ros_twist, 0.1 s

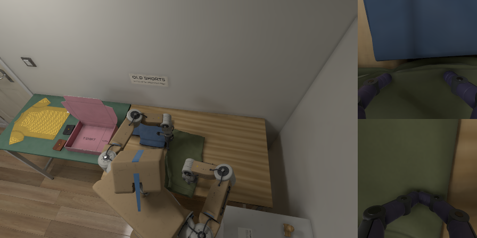R 306 -32 818, 15 6 -99, 38 -92 0, 0, tips 0 -4 144, 0 6 145. L 443 257 822, -1 -1 -100, 90 43 -1, 71, tips 0 44 146, 0 -44 147. Base. Camera -75 -302 2144, 45 39 -80, 61 -79 -5

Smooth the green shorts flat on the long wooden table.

right_twist: {linear: {x: 0.000, y: 0.000, z: 0.000}, angular: {x: 0.00, y: 0.00, z: 0.00}}
right_gripper: {position: 0.000}
right_thumb: {thumb_x: 0.000, thumb_y: 0.000, thumb_z: 0.000}
right_index: {index_x: 0.000, index_y: 0.000, index_z: 0.000}
left_twist: {linear: {x: -0.004, y: -0.004, z: 0.046}, angular: {x: 0.00, y: 0.00, z: 0.00}}
left_gripper: {position: 0.054}
left_thumb: {thumb_x: 0.000, thumb_y: 0.000, thumb_z: 0.000}
left_index: {index_x: 0.000, index_y: -0.011, index_z: -0.002}
cmd_vel: {linear: {x: 0.000, y: 0.000}, angular: {z: 0.00}}
